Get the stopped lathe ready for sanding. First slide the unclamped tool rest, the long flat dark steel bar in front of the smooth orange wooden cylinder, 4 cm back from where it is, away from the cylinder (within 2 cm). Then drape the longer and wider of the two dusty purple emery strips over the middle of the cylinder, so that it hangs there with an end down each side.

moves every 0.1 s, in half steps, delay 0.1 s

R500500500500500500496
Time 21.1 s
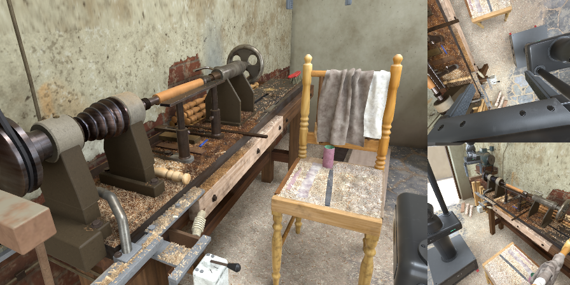C522 R561496426501600500588500453110e638444361

R491508501502496501500
R480520500504488502488
R465534500506480502500
R454546500507474503484
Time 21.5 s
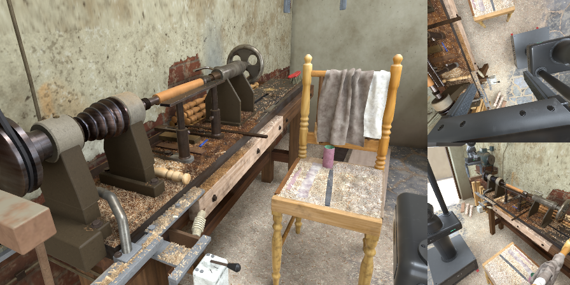C522 R559498426500600502591501458100e637444361

R444556500510468502500
R439560500512466503491
R435562501511464505500
R436562503511464505491
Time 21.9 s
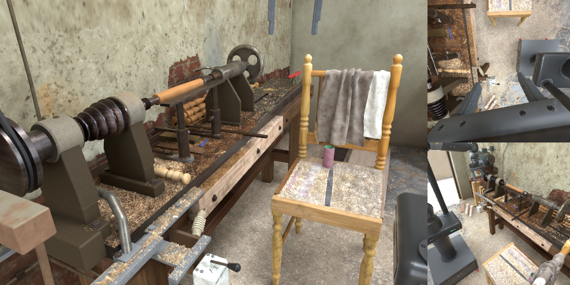C522 R547510426497600508598505480080e632445364

R435564501511464505500
R435564499511464505491
R436562501511464505500
R435562501511464505491
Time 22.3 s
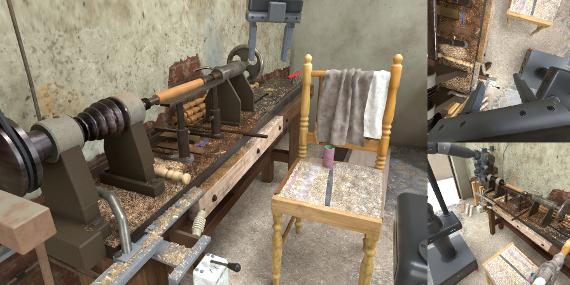C522 R533524427491599514599508506063e625447368

R435562501512466503500
R435562499511466505491
R435562499511464505500
R436562501511464505491
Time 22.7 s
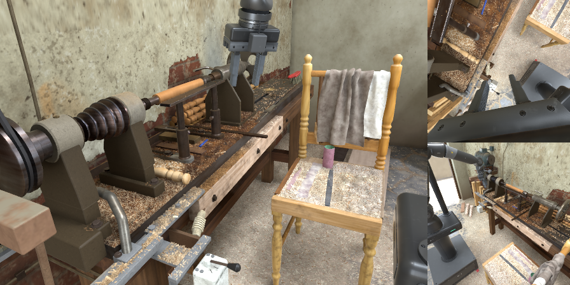C522 R520537427484597519594509532045e616449373

R435562499509464504500
R435562499511464505490
R435564501511464505500
R432566502511464505488
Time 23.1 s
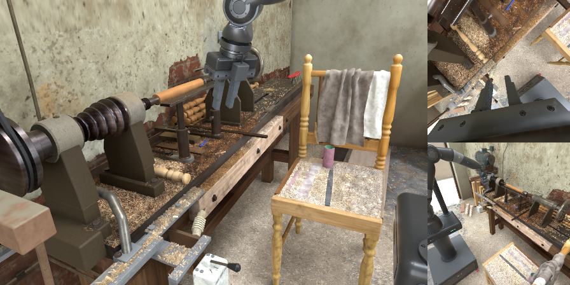C522 R506550427477595521582507556027e607454379

R430572505511466505500e441538527
R430578505511466505496e436542527
R436576508509470504500
R445568512507476503500
